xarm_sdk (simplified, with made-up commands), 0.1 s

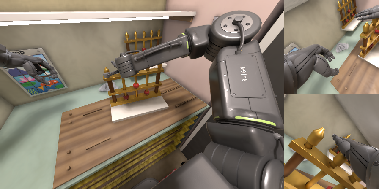R 595 -152 231, 45 -8 -89, 88 -15 46, 25, tips 47 87 62, 22 121 82, 4 129 86, -15 122 82, -33 103 72. L 585 138 283, -11 -24 -97, -90 43 0, 32, tips 13 -17 104, 19 -61 106, 5 -62 105, -8 -34 55, -18 -33 50. Base. Camera 129 -39 489, 66 -34 -67, -46 -89 0
right.set_servo_cartesian([594.9, -152.1, 230.8, 152.5, 0.4, 80.3])
right.set_gripper_position(264)
right.move_thumb(46.8, 87.0, 62.3)
right.move_index(22.4, 120.5, 81.6)
right.move_middle(3.8, 128.8, 85.5)
right.move_ring(-15.2, 121.6, 81.8)
right.move_little(-33.1, 103.0, 72.2)
left.set_servo_cartesian([585.0, 138.4, 282.7, -179.9, -15.1, -115.2])
left.set_gripper_position(335)
left.move_thumb(12.8, -17.1, 104.5)
left.move_index(19.4, -61.3, 105.6)
left.move_middle(5.0, -61.8, 105.4)
left.move_ring(-8.1, -33.8, 55.1)
left.move_little(-17.7, -32.6, 49.9)
base.move(0.0, 0.0, 0.0)

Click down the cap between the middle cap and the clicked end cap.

right.set_servo_cartesian([587.5, -183.8, 250.4, 152.0, 0.3, 80.3])
right.set_gripper_position(268)
right.move_thumb(46.2, 87.2, 62.4)
right.move_index(22.3, 120.4, 80.8)
right.move_middle(3.9, 128.6, 85.7)
right.move_ring(-15.1, 121.7, 81.8)
right.move_little(-33.6, 103.9, 70.2)
left.set_servo_cartesian([583.4, 139.0, 283.6, -179.8, -15.0, -115.2])
left.set_gripper_position(334)
left.move_thumb(12.9, -17.6, 104.5)
left.move_middle(4.9, -61.8, 105.4)
left.move_ring(-8.1, -33.9, 55.3)
left.move_little(-17.4, -32.6, 49.6)
base.move(0.0, -0.1, 0.0)
